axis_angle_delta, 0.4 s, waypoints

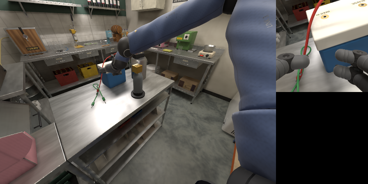R 849 71 1029, 77 36 -53, 28 -93 -23, 41, tips 0 -33 159, 15 31 160, -15 31 160. Base. Camera 141 -21 1342, 78 -16 -60, -20 -98 0

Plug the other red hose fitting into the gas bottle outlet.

position: -2.2 9.5 -9.5; rotation: 0.19 -0.10 -0.98 22.3; gripper: 4.2; thumb: 0.0 -0.1 0.0; index: 0.0 0.0 0.0; middle: 0.0 0.0 0.0
base: 0.0 0.0 0.0
